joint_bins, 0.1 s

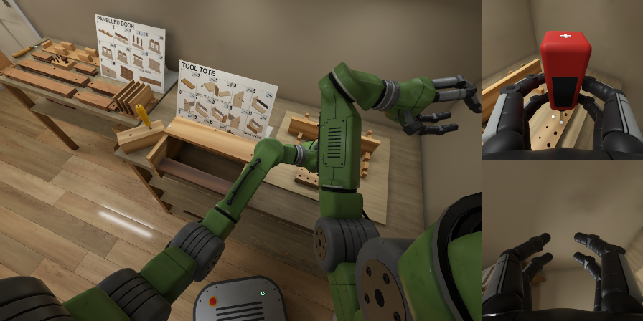R joints 10 -27 96 55 -44 -123 -81, 376 -503 1237, -27 -95 -13, 3 13 -99, 36, tips 19 -26 147, 18 26 146, -18 26 147, -18 -26 147. L joints -42 15 27 58 75 -65 47, 446 -372 985, 0 -94 -34, -100 -1 1, 35, tips 19 25 146, 18 -25 145, -18 -25 145, -18 26 146. Torso joints 726. Base. Camera 104 -12 1560, 55 -7 -83, -13 -99 0

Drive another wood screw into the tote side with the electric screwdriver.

128 128 128 128 128 128 128 73 128 128 128 128 128 128 128 128 128 128 128 128 128 129 127 127 128 128 126 40 128 128 128 128 128 128 128 128 128 128 128 128 128 128 128 128
